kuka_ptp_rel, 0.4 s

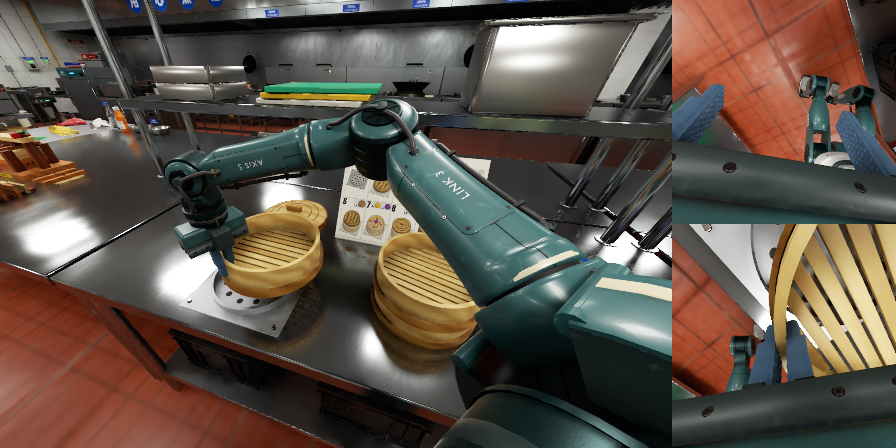R joints 108 11 -113 73 -66 77 -140, 524 -38 935, -1 1 -100, 27 -96 -1, 7. L joints -4 136 19 85 136 -103 10, 372 403 1208, 0 0 -100, 0 -100 0, 110. Torso joints 337. Base. Head -32 34. Camera 105 -47 1283, 70 -44 -56, -53 -85 0

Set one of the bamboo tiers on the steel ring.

R: PTP_REL {A1 -7.49, A2 -9.73, A3 -0.01, A4 -16.00, A5 -1.44, A6 -0.44, A7 -6.71}
R: GRIP(0.1)
L: PTP_REL {A1 0.04, A2 0.00, A3 0.00, A4 0.05, A5 0.01, A6 0.00, A7 0.03}
